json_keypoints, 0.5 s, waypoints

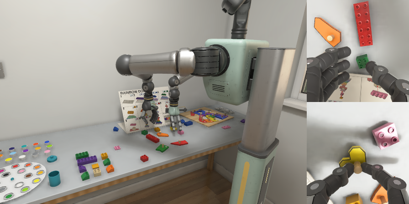R 461 -75 39, -6 3 -100, -84 53 7, 7, tips 0 -14 145, 23 98 133, 0 11 146, -23 98 133. L 510 109 110, -2 -6 -100, 26 96 -7, 24, tips 0 22 145, 23 -20 146, 0 -20 147, -23 -20 147. Base. Camera -341 912 608, 68 -67 -30, -69 -72 3
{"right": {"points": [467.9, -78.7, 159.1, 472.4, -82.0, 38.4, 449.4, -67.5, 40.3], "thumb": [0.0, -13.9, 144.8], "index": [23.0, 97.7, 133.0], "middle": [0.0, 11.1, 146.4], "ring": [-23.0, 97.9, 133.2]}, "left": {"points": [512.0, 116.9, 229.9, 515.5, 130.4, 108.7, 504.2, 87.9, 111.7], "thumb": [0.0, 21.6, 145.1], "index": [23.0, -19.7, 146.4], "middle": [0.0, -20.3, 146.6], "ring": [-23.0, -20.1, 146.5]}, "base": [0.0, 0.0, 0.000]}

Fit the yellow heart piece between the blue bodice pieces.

{"right": {"points": [476.3, -138.4, 206.1, 478.1, -139.6, 85.7, 460.0, -131.3, 87.0], "thumb": [0.0, -6.9, 143.1], "index": [23.0, 84.9, 141.4], "middle": [0.0, 2.6, 142.8], "ring": [-23.0, 91.1, 139.0]}, "left": {"points": [511.9, 116.9, 230.0, 515.4, 130.8, 108.8, 504.1, 87.9, 111.7], "thumb": [0.0, 21.2, 145.0], "index": [23.0, -19.8, 146.4], "middle": [0.0, -20.2, 146.7], "ring": [-23.0, -19.4, 146.5]}}
